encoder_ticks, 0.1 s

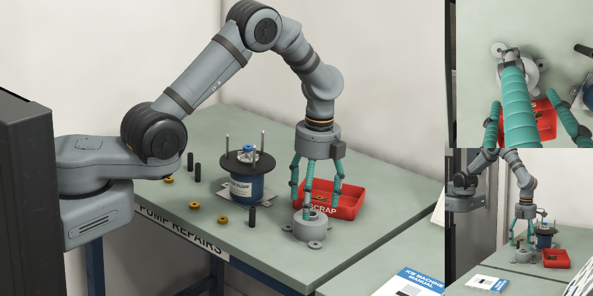R joints 46 -29 42 96 -12 49 95, 552 -221 80, -1 1 -100, -82 57 1, 96. Torso joints 819. Base. Camera -686 -1116 912, 66 63 -42, 70 -72 2
2566,1714,2528,3144,1908,2603,3133,96,819,0,0,2048

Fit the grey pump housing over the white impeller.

2566,1714,2536,3145,1912,2591,3139,96,819,0,0,2048
